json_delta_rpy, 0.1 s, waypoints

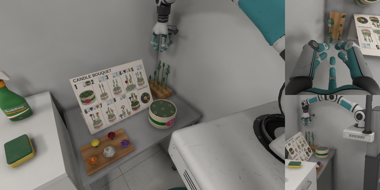R 782 -63 322, 5 -6 -100, 56 83 -2, 34, tips 0 -25 146, 23 -8 146, 14 20 147, -14 20 147, -23 -8 146. Camera 20 334 628, 73 -27 -62, -33 -94 2

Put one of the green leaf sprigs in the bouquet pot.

{"arm": {"position": {"x": 20.7, "y": -14.5, "z": -13.2}, "rotation": {"roll": -0.1, "pitch": -0.6, "yaw": -0.3}, "thumb": {"thumb_x": 0.0, "thumb_y": -0.5, "thumb_z": 0.6}, "index": {"index_x": 0.3, "index_y": -0.2, "index_z": 0.0}, "middle": {"middle_x": 0.0, "middle_y": 0.2, "middle_z": 0.0}, "ring": {"ring_x": -0.1, "ring_y": 0.4, "ring_z": 0.0}, "little": {"little_x": -0.3, "little_y": -0.3, "little_z": 0.0}}}
